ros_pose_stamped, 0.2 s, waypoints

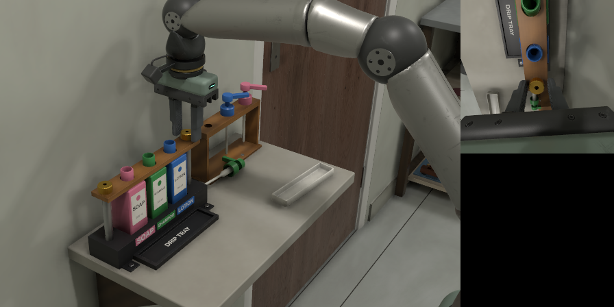R 633 65 154, 0 0 -100, 100 3 0, 33. Camera -46 937 742, 48 -72 -50, -83 -56 2
pose: {position: {x: 0.6328, y: 0.0648, z: 0.1539}, orientation: {x: -0.697, y: -0.717, z: 0.001, w: 0.001}}
gripper: {position: 0.0327}

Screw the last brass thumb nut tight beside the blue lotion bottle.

pose: {position: {x: 0.6328, y: 0.0648, z: 0.1539}, orientation: {x: -0.496, y: -0.869, z: 0.001, w: 0.000}}
